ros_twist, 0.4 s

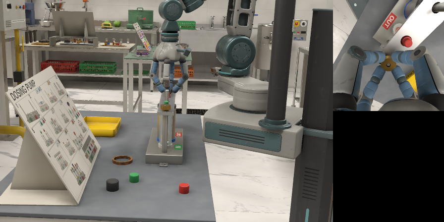R 351 52 178, 0 0 -100, 93 38 0, 24, tips 0 -21 156, 21 0 157, 0 22 157, -22 0 157. Base. Camera -407 1343 463, 49 -84 -24, -86 -51 3

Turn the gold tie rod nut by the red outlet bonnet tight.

twist: {linear: {x: 0.001, y: 0.001, z: 0.000}, angular: {x: -0.01, y: -0.02, z: -2.09}}
gripper: {position: 0.010}
thumb: {thumb_x: 0.000, thumb_y: 0.000, thumb_z: 0.000}
index: {index_x: 0.000, index_y: 0.000, index_z: 0.000}
middle: {middle_x: 0.003, middle_y: 0.000, middle_z: 0.000}
ring: {ring_x: 0.001, ring_y: -0.002, ring_z: 0.000}
cmd_vel: {linear: {x: 0.000, y: 0.000}, angular: {z: 0.000}}
